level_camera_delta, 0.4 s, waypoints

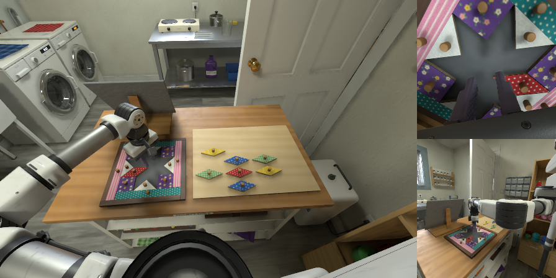R -231 554 394, 0 100 0, -56 0 -83, 26. Base. Camera 1437, 0 74 68, 100 0 0

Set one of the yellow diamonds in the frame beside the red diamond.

R639501545501505500500 B500500500
